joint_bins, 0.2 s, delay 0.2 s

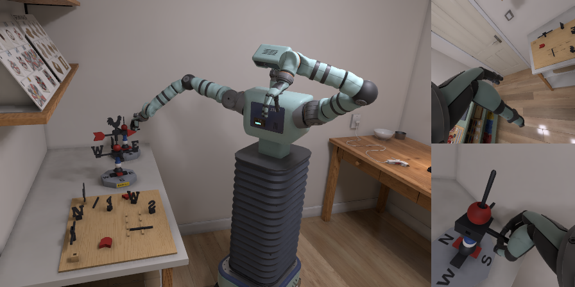R joints 25 106 -76 70 78 -36 130, 256 -835 149, 28 -15 -95, -28 -96 7, 0, tips 15 29 90, 16 45 92, 5 38 55. L joints 118 81 -69 115 131 -109 98, 421 199 501, 0 0 -100, -100 0 0, 81, tips 13 10 103, 18 -89 104, 3 -90 105. Torso joints 295. Base. Camera 1492 773 807, -74 -57 -34, -62 78 4

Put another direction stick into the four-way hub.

128 127 128 127 129 127 127 0 128 128 128 128 128 128 128 128 128 128 128 128 128 128 128 128 255 128 128 128 128 128 128 128 128 128 128 128 128 128
